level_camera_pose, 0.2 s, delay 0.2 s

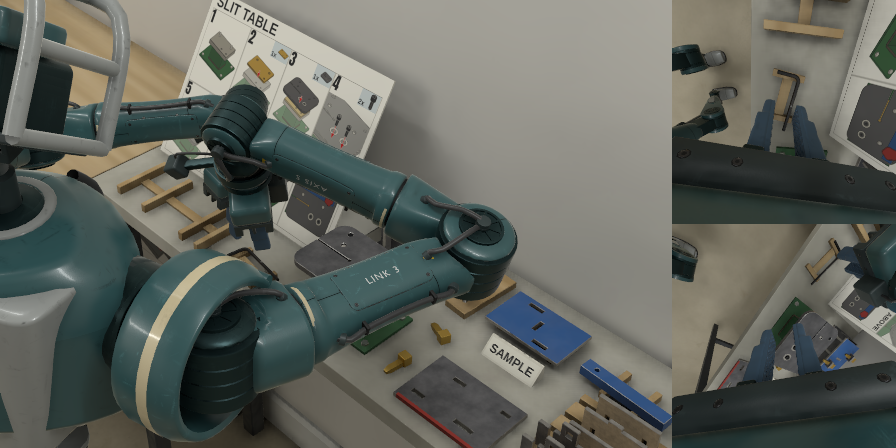R -96 860 1066, 8 95 28, -10 -28 96, 22. L -135 986 1237, -5 100 7, 80 0 60, 22. Base. Camera 1070, 0 62 78, 100 0 0
R476715517508595528490472596022 L466746559495600507580500560022 B500500500

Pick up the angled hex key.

R464708515510592537459469586022 L474755555495600507581500559022
